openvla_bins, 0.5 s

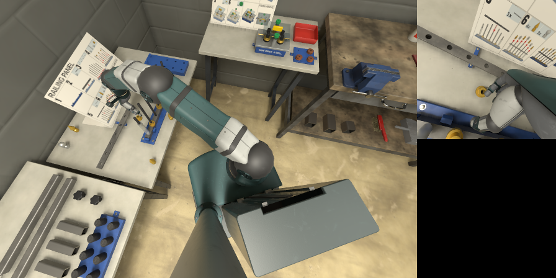R -394 -141 843, 46 58 67, -70 -23 68, 33, tips 15 14 124, 16 80 125, 6 44 74. Base. Camera 814, 0 -36 -93

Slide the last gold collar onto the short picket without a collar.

125 142 150 128 128 126 88 128 128 128 128 128 128 128 128 128 128 128 128
